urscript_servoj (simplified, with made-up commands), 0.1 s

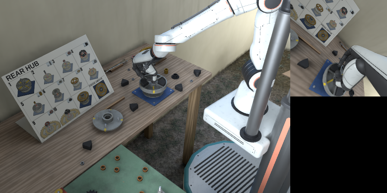R joints -53 0 122 -59 54 56, 438 324 90, 1 -17 -99, 99 14 -2, 7, tips 24 46 154, 25 87 157, 9 61 105, -14 57 93, -30 55 84. Torso joints 394. Base. Camera -482 1052 957, 61 -47 -64, -62 -78 -1
servoj([-0.9244, 0.0048, 2.1241, -1.0377, 0.9358, 0.9849])
rq_move(243)
set_thumb([0.024, 0.046, 0.154])
set_index([0.025, 0.087, 0.157])
set_middle([0.009, 0.061, 0.105])
set_ring([-0.014, 0.057, 0.093])
set_little([-0.030, 0.055, 0.084])
set_torso([0.394])
set_base([0.000, 0.000, 0.0000])

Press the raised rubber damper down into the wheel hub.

servoj([-0.8427, -0.0541, 2.1788, -0.8647, 0.7282, 0.8523])
set_thumb([0.024, 0.048, 0.155])
set_index([0.025, 0.090, 0.156])
set_middle([0.009, 0.062, 0.106])
set_ring([-0.014, 0.057, 0.094])
